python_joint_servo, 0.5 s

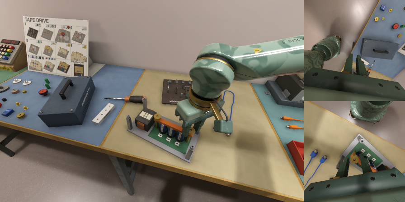R joints 129 33 -112 120 -101 87 -148, 433 -120 920, 1 0 -100, -40 92 0, 32. L joints 152 63 -107 101 -123 147 -110, 440 361 1124, 0 0 -100, 100 0 0, 12. Torso joints 217. Base. Head 0 43. Camera 204 0 1255, 73 0 -68, 0 -100 0
right.servo_j([2.253, 0.583, -1.951, 2.101, -1.759, 1.522, -2.585])
right.gripper.move(0.032)
left.servo_j([2.655, 1.103, -1.866, 1.762, -2.142, 2.563, -1.914])
left.gripper.move(0.012)
torso.move(0.217)
base.move(0.000, 0.000, 0.000)
head.move(0.001, 0.751)

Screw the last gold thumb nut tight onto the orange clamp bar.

right.servo_j([2.255, 0.583, -1.954, 2.098, -1.756, 1.522, -2.639])
right.gripper.move(0.025)
